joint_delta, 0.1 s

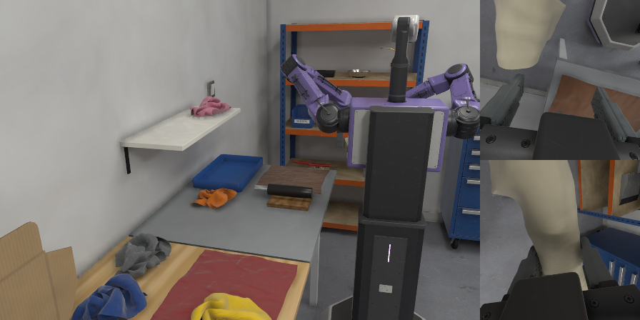R joints 120 9 59 109 -82 -71 33, 485 23 134, 50 1 -87, 87 0 50, 52. L joints 145 37 29 121 -41 -66 -21, 430 206 151, 0 0 -100, -100 -1 0, 94. Torso joints 735. Base. Camera -1579 174 732, 91 25 -32, 25 -97 -3

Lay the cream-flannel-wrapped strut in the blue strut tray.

R503501501503501498503491 L501500500501499500501500 B508500500
